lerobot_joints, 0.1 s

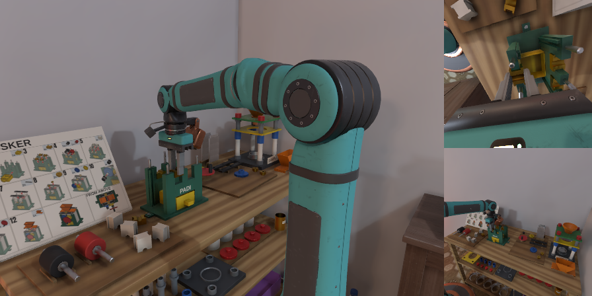R joints 13 -5 104 0 80 73, 590 -122 146, 0 0 -100, 100 6 0, 25. Base. Camera -149 453 464, 66 -70 -26, -73 -69 0
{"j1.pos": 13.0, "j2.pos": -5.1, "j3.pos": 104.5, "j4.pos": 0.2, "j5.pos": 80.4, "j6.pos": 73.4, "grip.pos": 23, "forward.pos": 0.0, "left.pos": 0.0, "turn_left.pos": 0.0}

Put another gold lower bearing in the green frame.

{"j1.pos": 12.9, "j2.pos": -4.9, "j3.pos": 106.6, "j4.pos": 0.0, "j5.pos": 78.2, "j6.pos": 73.8, "grip.pos": 0, "forward.pos": 0.1, "left.pos": -0.2, "turn_left.pos": 0.0}
